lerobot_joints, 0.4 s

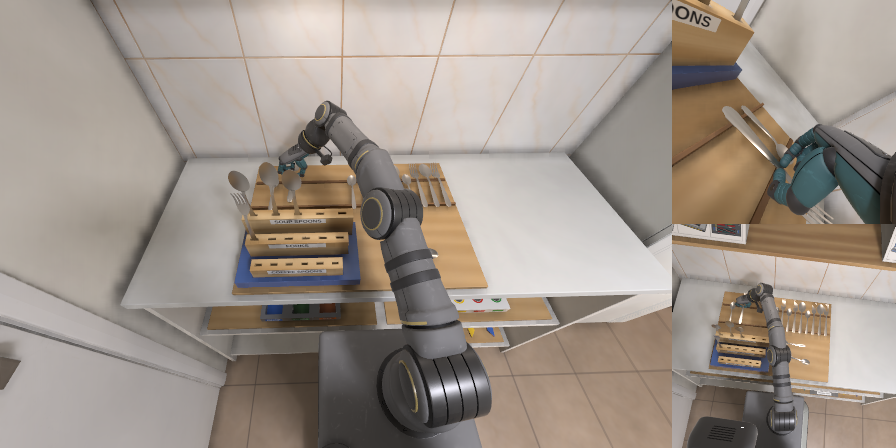R joints -8 65 25 32 16 71 -78, 595 267 54, 3 5 -100, 0 100 5, 0, tips 15 30 91, 15 47 92, 5 37 55. Torso joints 451. Base. Head -2 53. Camera 14 160 595, 60 -2 -80, -3 -100 0
{"j1.pos": -8.0, "j2.pos": 65.5, "j3.pos": 25.1, "j4.pos": 32.1, "j5.pos": 15.6, "j6.pos": 71.4, "j7.pos": -77.6, "grip.pos": 0, "thumb_x.pos": 14.9, "thumb_y.pos": 29.8, "thumb_z.pos": 90.5, "index_x.pos": 15.5, "index_y.pos": 46.6, "index_z.pos": 91.6, "middle_x.pos": 5.4, "middle_y.pos": 36.7, "middle_z.pos": 55.4, "t1.pos": 451.3, "forward.pos": 0.0, "left.pos": 0.0, "turn_left.pos": 0.0, "pan.pos": -1.9, "tilt.pos": 53.1}

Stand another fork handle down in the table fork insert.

{"j1.pos": -8.2, "j2.pos": 65.6, "j3.pos": 25.0, "j4.pos": 31.9, "j5.pos": 15.5, "j6.pos": 71.4, "j7.pos": -77.5, "grip.pos": 0, "thumb_x.pos": 15.0, "thumb_y.pos": 32.7, "thumb_z.pos": 89.6, "index_x.pos": 15.6, "index_y.pos": 42.8, "index_z.pos": 89.6, "middle_x.pos": 5.3, "middle_y.pos": 36.6, "middle_z.pos": 55.9, "t1.pos": 451.3, "forward.pos": 0.1, "left.pos": -94.8, "turn_left.pos": 0.1, "pan.pos": -2.0, "tilt.pos": 53.1}
